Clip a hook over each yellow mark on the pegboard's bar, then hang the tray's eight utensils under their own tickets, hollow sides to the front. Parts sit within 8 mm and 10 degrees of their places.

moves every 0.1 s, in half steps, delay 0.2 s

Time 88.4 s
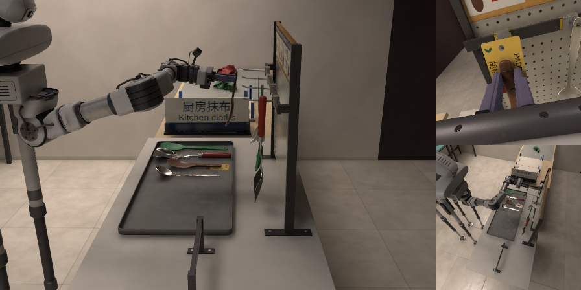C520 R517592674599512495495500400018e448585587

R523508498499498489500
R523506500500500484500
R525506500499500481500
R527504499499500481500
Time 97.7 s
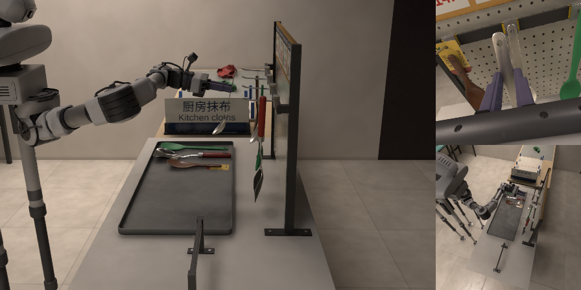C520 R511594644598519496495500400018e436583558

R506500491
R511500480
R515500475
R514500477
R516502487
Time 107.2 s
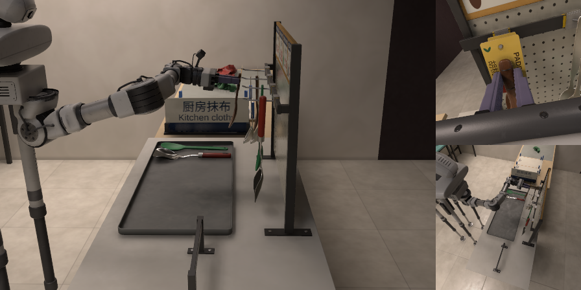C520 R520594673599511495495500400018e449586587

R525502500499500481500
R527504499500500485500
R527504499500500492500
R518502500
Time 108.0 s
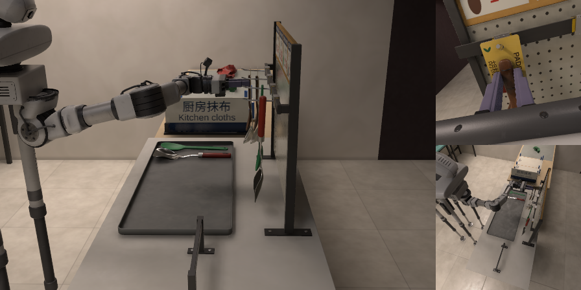C520 R528595673600497495495500400018e450589588

hold
R500500500500500500522
R500500500
R500502500
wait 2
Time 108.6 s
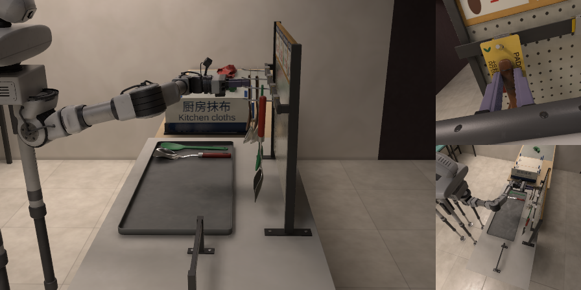C520 R528595673600497495495500400025e450589588

hold
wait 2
R473500501
R444504502500500500508
R419520509501500511500e497492495
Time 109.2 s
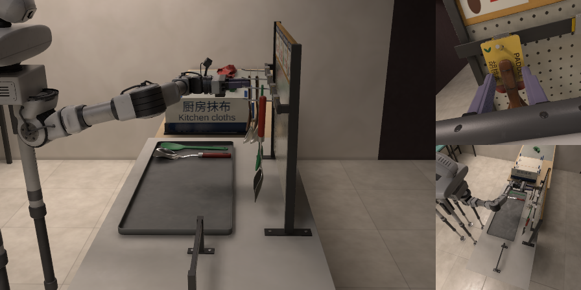C520 R528595673600497495495500400040e450589588

R414544515501500529500
R429582530502502556500
R449618539504502581500
R462640544505502596500
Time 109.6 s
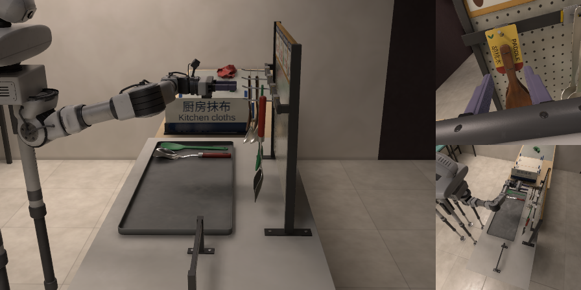C520 R512601675599510495495500400048e450590589

R467644543506502598500
R467644543506504592500e514572553
R465642541507504588500e509570556
R466636537506502582500e505568553
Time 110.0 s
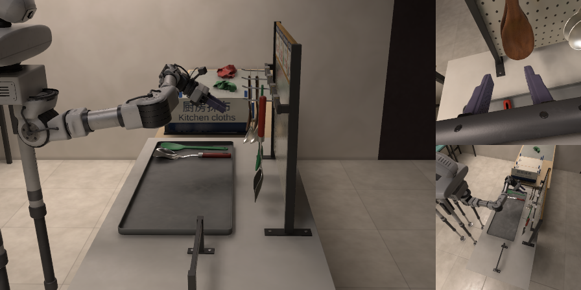C520 R505628684574568495493500400048e454604599

R469624533506502576500
R475598527506500559500
R481570520504500540500
R492534508501500519500
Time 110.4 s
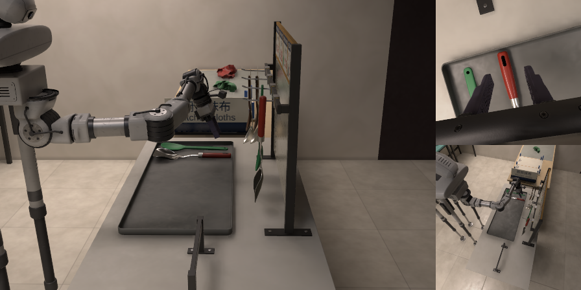C520 R498655691527596497491500400048e454617609

R498510501500500506500
R500500500
hold
hold
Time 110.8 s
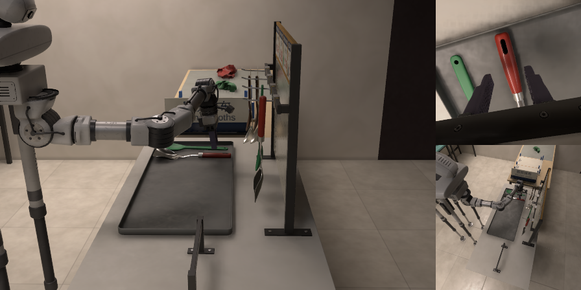C520 R497661693514599499492500400048e454620611

R469504500501498511500
R440512499501494521500
R441526498501494521500
R461538499500496515500
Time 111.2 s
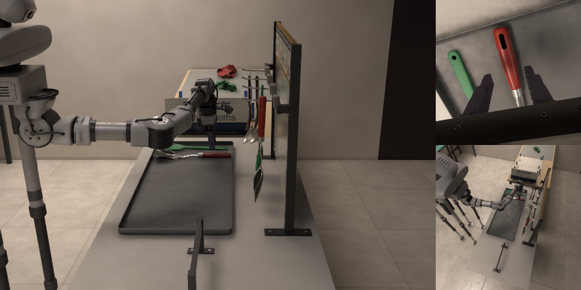C520 R491662693507600500494500400048e454622611

R482544500500498508500e497522495
R494544500499498504460e497518497
R500528498500500500460e499512498
R500512500500500500460e499506498
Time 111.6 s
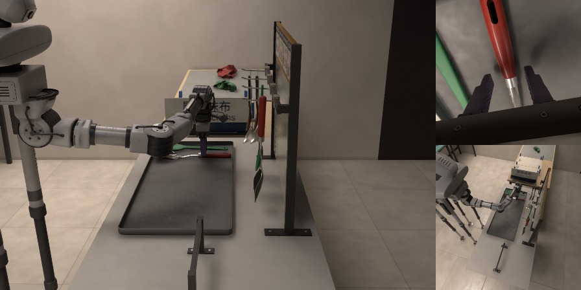C520 R486670693500600500496500400048e453627610

hold
R498500501500500500460
R500500500500500500472
hold
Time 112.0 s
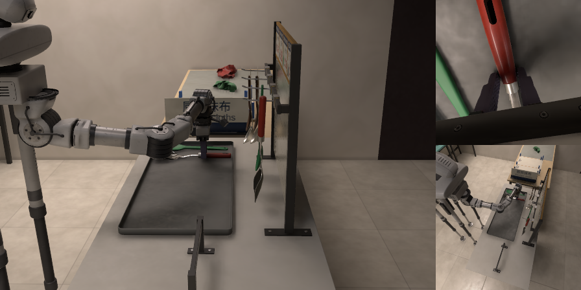C520 R486672693500600500496500400020e453628609

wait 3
R500472500
R500444498e504466499
R501418488501500496500e508436484
R501410469500500492500e509416465
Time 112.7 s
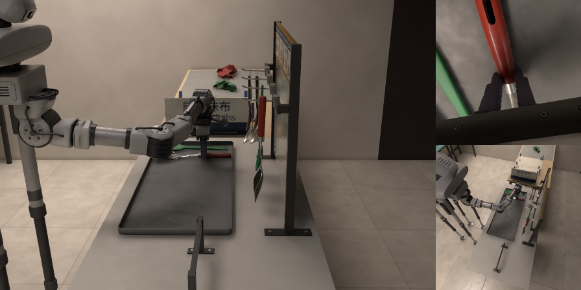C520 R486669693500600500496500400020e453625609

R503410439500500484500
R506416411498500475500e495430404
R507426390498500468500e486444383
R507430380499500465500e475446376
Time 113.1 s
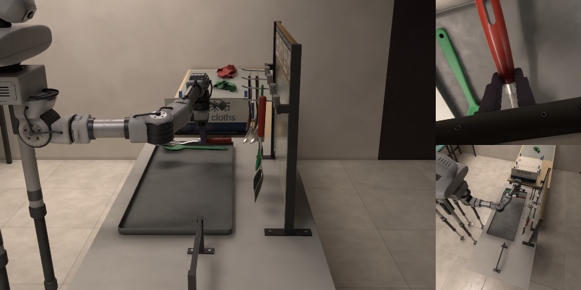C520 R486652684509600500496500400020e454610597

R508434378499502465500e460436370
R508434376499502465500e449436374
R506434376497500464500e440452378
R506432378499500465500e433470382
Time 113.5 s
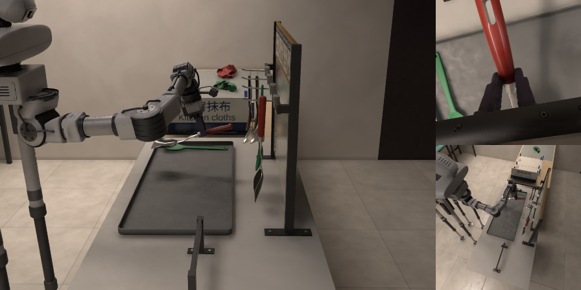C520 R488638660534594499495500400020e447598571

R506432378499500465500e425480388
R508432378499500463500e416490390
R512434377498502460500e409498395
R517434376498502458500
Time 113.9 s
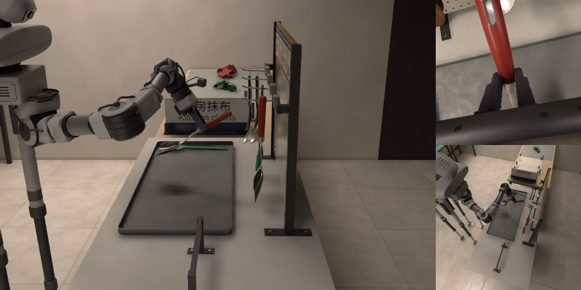C520 R489624635558582498496500400020e431593547

R527436377497500456500
R535436377498500452500
R547440378497500448500
R553442379497500446500
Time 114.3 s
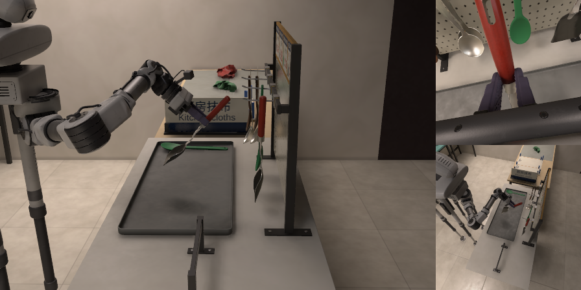C520 R493611610580560497496500400020e411598529

R558446385497500446500
R556448390497500446500
R547460413499500456500
R532472438500500469500
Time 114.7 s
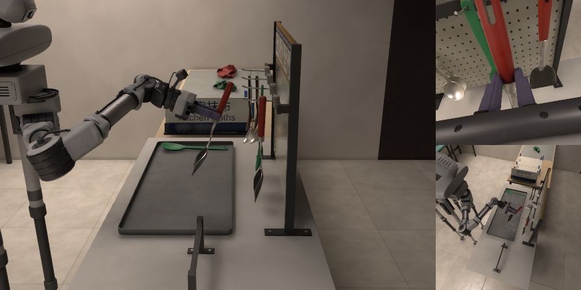C520 R504599586596526496496500400020e394613519

R518486469500500484500
hold
hold
hold
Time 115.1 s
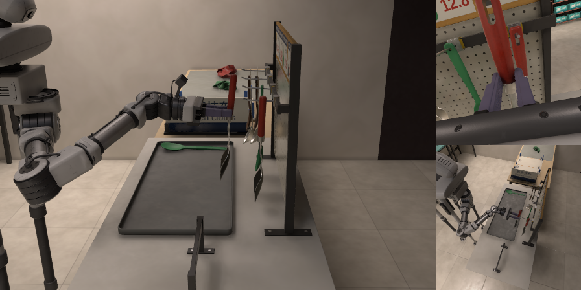C520 R510594575600507496496500400020e390621518

hold
R502510492
R506520485
R508528477
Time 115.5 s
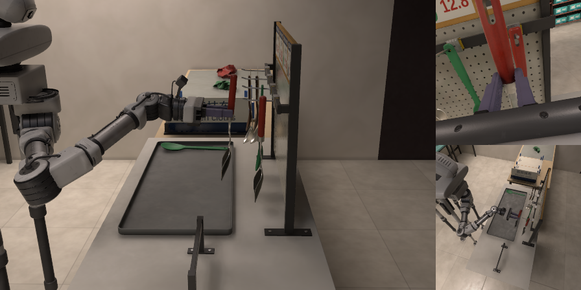C520 R510595575600507496496500400020e390621518

R508528477
R506528477
R507524481
R514518487
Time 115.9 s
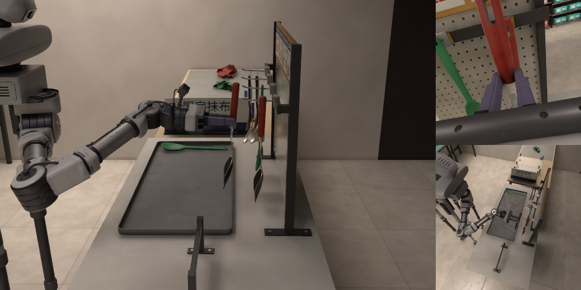C520 R511600570600507496496500400020e387626518

R522512495
R525508500
R525508500
R523506498499500496500
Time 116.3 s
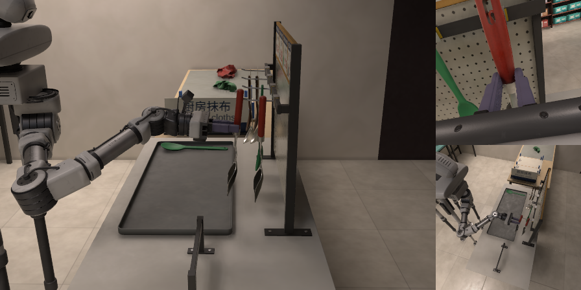C520 R515603569600507496496500400020e389628519

R525504498500500494500
R527504501500500492500
R527504501500500490500
R523510500500500492500
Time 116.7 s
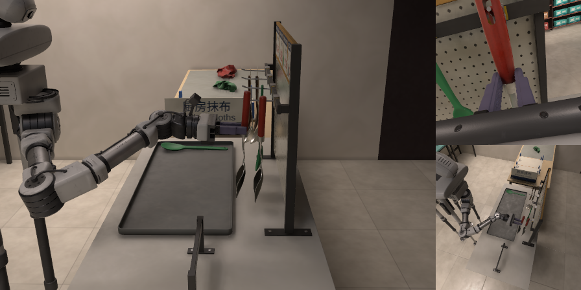C520 R520604568600504495495500400020e392631521

R519516499500500494500
hold
R504504501
hold
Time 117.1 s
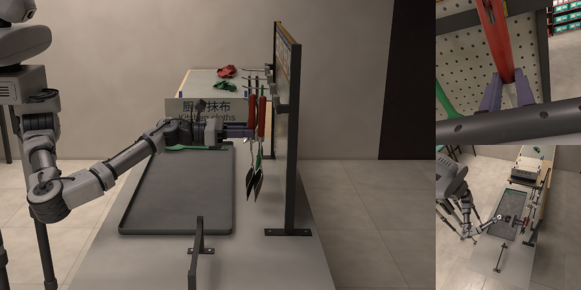C520 R524607568600499496496500400020e394636523

hold
hold
R498500500500500500528
R498502500
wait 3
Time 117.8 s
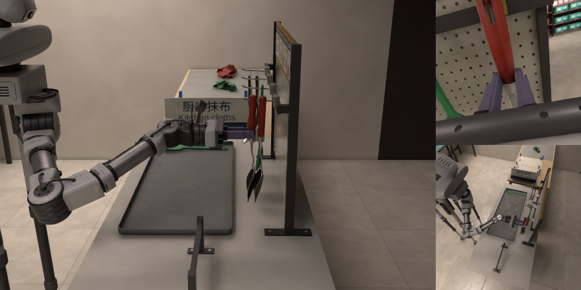C520 R524607568600499495495500400020e394636523

hold
hold
hold
hold
